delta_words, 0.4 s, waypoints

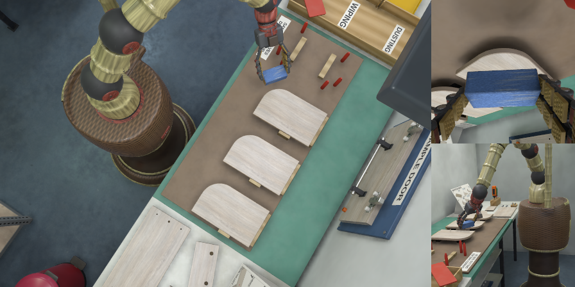R 219 1254 514, 22 77 -60, 94 -1 33, 89. Base. Camera 1417, 0 98 18, 100 0 0

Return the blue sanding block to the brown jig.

R left 14 up 10 near 2 ccw 5 tipleft 1 close 13 B500500500
